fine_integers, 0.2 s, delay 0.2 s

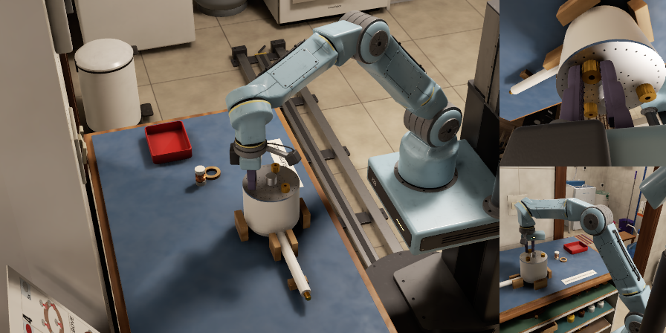R 590 224 1037, 0 0 -100, -32 -95 0, 16. Camera 911 1550 2172, -18 -76 -62, -97 26 -3
58987,22438,103660,-30980,5126,7,1649

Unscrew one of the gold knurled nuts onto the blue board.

58410,22359,103648,-30254,-8383,-99,0
